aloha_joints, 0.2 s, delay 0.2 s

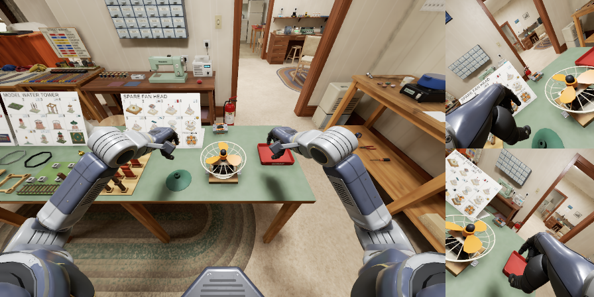R joints 52 53 -57 121 38 -87 31, 492 -185 221, 26 10 -96, 95 14 27, 29, tips 15 16 124, 15 77 125, 6 44 74, -10 40 66, -22 39 60. L joints 57 60 -64 121 43 -81 37, 492 174 221, 26 -11 -96, -95 13 -27, 29, tips 15 -16 124, 15 -77 125, 6 -43 74, -10 -40 66, -22 -39 59. Torso joints 564. Base. Head 0 45. Camera 104 -8 609, 71 0 -70, 0 -100 -1
[0.996, 1.042, -1.121, 2.112, 0.743, -1.420, 0.638, 0.31, 0.015, -0.016, 0.124, 0.015, -0.077, 0.125, 0.006, -0.043, 0.074, -0.010, -0.040, 0.066, -0.022, -0.039, 0.059, 0.904, 0.933, -0.999, 2.112, 0.669, -1.518, 0.533, 0.30, 0.015, 0.016, 0.124, 0.015, 0.077, 0.125, 0.006, 0.044, 0.074, -0.010, 0.040, 0.066, -0.022, 0.039, 0.060, 0.564, 0.000, 0.000, 0.000, 0.001, 0.786]

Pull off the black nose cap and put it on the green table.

[0.815, 1.044, -1.033, 1.886, 0.851, -1.431, 0.761, 0.31, 0.015, -0.016, 0.124, 0.015, -0.077, 0.125, 0.006, -0.043, 0.074, -0.010, -0.040, 0.066, -0.021, -0.040, 0.060, 0.729, 0.962, -0.907, 1.882, 0.774, -1.520, 0.684, 0.30, 0.015, 0.017, 0.124, 0.015, 0.077, 0.125, 0.007, 0.044, 0.074, -0.010, 0.040, 0.066, -0.020, 0.039, 0.060, 0.564, 0.000, 0.000, 0.001, -0.001, 0.786]
